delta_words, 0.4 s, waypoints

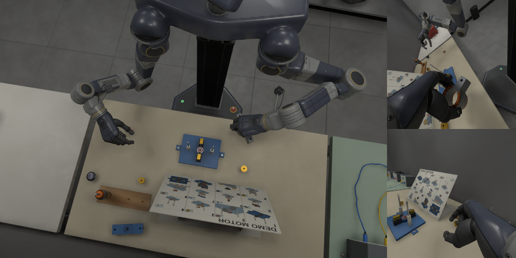R -250 997 252, 60 78 -17, 17 -33 -93, 15, tips 15 26 124, 15 68 125, 6 44 74, -10 40 66, -21 39 59. L 193 1002 290, 1 100 0, 100 -1 -6, 49, tips 16 -14 124, 24 -78 125, 6 -78 125, -10 -42 56, -22 -42 51. Base. Camera 2010, -1 96 27, 100 1 0

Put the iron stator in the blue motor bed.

R right 0 tipaway 0 open 1t500500500i500500500m500500500r500500500l500500500 L left 59 up 30 away 4 ccw 18 close 14t503465490i498518496m500518495r500500500l500500500 B500500500
